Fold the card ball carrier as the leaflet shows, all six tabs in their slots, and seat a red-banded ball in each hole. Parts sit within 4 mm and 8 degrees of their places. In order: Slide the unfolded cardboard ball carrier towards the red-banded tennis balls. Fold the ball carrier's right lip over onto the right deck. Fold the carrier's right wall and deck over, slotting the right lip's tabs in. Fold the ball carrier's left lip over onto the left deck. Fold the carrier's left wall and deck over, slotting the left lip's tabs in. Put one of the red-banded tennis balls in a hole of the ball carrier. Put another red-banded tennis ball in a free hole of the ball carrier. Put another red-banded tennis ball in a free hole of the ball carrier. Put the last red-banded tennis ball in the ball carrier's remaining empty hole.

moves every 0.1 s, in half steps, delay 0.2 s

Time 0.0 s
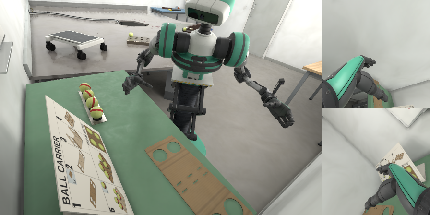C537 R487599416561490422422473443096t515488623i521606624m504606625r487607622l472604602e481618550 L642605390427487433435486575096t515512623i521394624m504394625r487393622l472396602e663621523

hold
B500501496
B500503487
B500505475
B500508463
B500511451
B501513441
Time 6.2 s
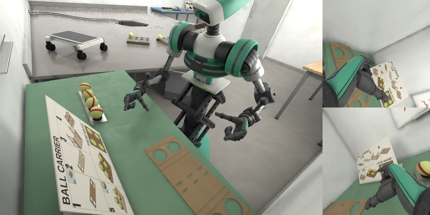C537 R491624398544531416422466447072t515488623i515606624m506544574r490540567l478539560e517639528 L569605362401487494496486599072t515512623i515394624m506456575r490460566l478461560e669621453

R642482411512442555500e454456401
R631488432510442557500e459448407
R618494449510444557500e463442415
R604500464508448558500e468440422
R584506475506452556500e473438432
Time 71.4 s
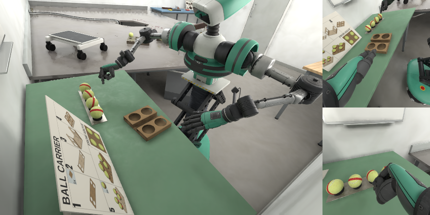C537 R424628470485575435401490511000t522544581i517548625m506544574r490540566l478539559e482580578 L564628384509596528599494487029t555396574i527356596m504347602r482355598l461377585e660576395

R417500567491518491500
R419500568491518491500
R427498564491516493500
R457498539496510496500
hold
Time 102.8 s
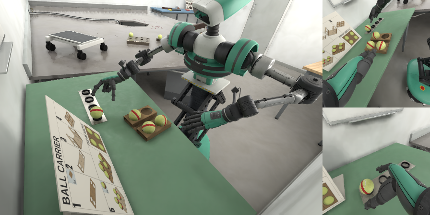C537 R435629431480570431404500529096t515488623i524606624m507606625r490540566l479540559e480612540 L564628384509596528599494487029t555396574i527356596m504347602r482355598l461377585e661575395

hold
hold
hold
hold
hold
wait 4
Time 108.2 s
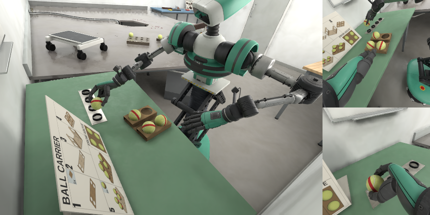C537 R434628421479569431404500529051t515516624i524581625m507583625r491541558l479540553e481614528 L564628384509595528599494487029t555396574i527356596m504347602r482355598l461377585e661575395

R600492518506484500500
R605498510506484500500r500501499l500501499
R607498504506486500500e506508500
R606500502506486498500
R606498502506486498500i499493500r499502499
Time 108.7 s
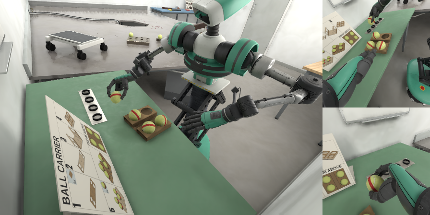C537 R461623427487573433402499517049t515517624i524580625m506582625r490542556l478542551e481615536 L564628384509595528599494487029t555396574i527356596m504347602r482355598l461377585e661575395

R606500502506484498500
R605500506508482499500
R599506510508482499500e511512485
R578534520506488498500e511512509
R550558524502492498500
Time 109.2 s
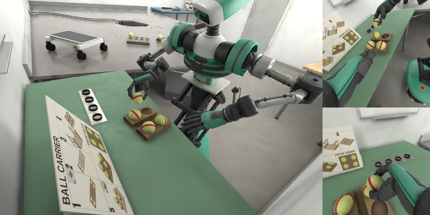C537 R489624429497577436400499503048t515518624i523579625m506581625r489543556l478542551e484619532 L564628384509596528599494487029t555396574i527356596m504347602r482355598l461377585e661575395

R523546518
R509518507
hold
hold
R500518500
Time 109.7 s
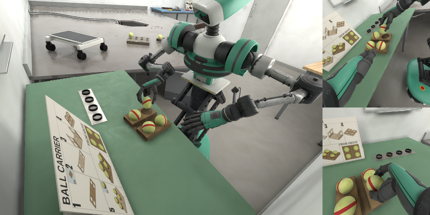C537 R496632432500577436400500500047t515518624i523579625m506581625r489543556l478542551e487621536 L564628384509596528599494487029t555396574i527356596m504347602r482355598l461377585e661575395

R500538502
R500548502
R500546502e505504514
R500536502e501500510
R500526502
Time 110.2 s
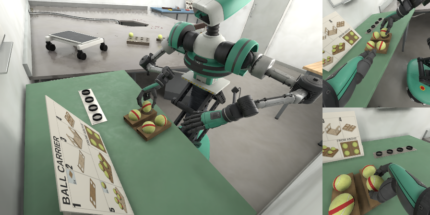C537 R496641432500577436400500500047t515518624i523579625m506581625r489543556l478542551e488622539 L564628384509596528599494487029t555396574i527356596m504347602r482355598l461377585e661575395

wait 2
R500498500
hold
Rt500511498i500495499m500494499
Rt500504500i500498500m500498500
R500496500t500499500i500501500m500501500
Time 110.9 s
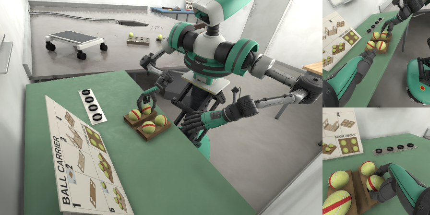C537 R496644432500577437400500500047t515518624i523579625m506581625r489543556l478542551e488623540 L564628384509596528599494487029t555396574i527356596m504347602r482355598l461377585e661575395

R500496502t500499500i500502500m500501500
R500496502t500499500i500502500m500502500
R500494502t500498500i500502500m500502500
R500484504t501493500i500505500m500505500r500499501l500499501
R499452508t501487500i500510500m500511500
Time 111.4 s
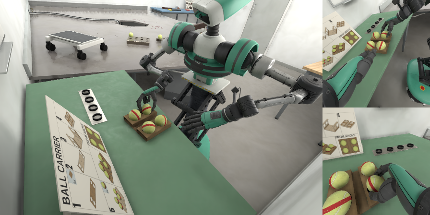C537 R496644432500577436400500500052t514515624i523581625m506584625r489543556l478542551e488622540 L564628384509596528599494487029t555396574i527356596m504347602r482355598l461377585e661575395

R497418510t500484500i500514500m500515500r500498506l501498505
R486402499t500483500i500513501m500516500r500499504l501499504e479480467
R471408488500504500500t500485499i500513499m500511500r500499507l501498504e477476460
R443430494498510500500i500508498l501499503
R419456510494514500500r500499504
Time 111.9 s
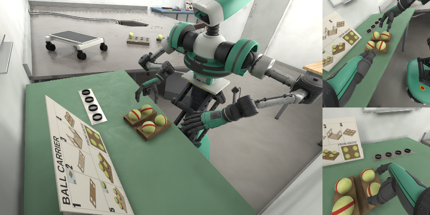C537 R494626433500577436400500500093t515494625i523600626m506603626r490541561l478540555e484619535 L564628384509596528599494487029t555396574i527356596m504347602r482355598l461377585e661575395

R404474523492514501500r500500502l500500502
R400484528494514500500
R400490532494512502500e484468555
R408496531496510502500e486466555
R441498521498506500500
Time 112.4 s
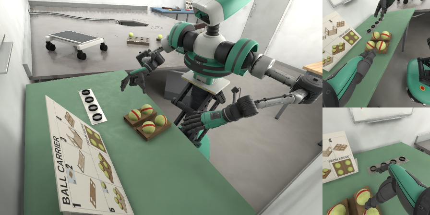C537 R471617437492574433401500512096t515488623i523602625m506606625r490540566l478539559e480612545 L564628384509596528599494487029t555396574i527356596m504347602r482355598l461377585e661575395

hold
hold
R502498500
hold
hold
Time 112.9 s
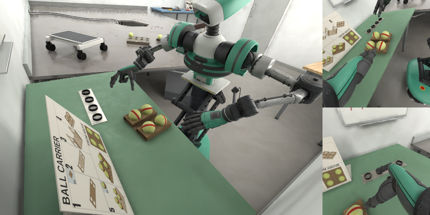C537 R461617440490573433401500515096t515488623i523602625m506606625r490541566l478539559e479609549 L564628384509596528599494487029t555396574i527356596m504347602r482355598l461377585e661575395

hold
hold
hold
hold
hold
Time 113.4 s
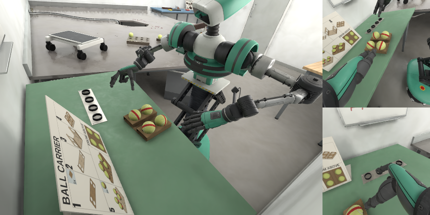C537 R461617440490573433401500515096t515488623i523602625m506606625r490541566l478539559e479609549 L564628384509596528599494487029t555396574i527356596m504347602r482355598l461377585e661575395

hold
hold
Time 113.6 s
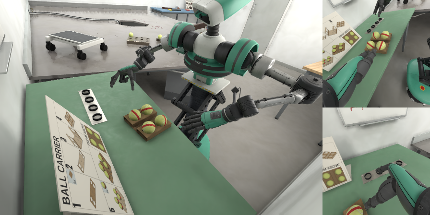C537 R461617440490573433401500515096t515488623i523602625m506606625r490541566l478539559e479609549 L564628384509596528599494487029t555396574i527356596m504347602r482355598l461377585e661575395

hold
hold
hold
hold
hold
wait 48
done
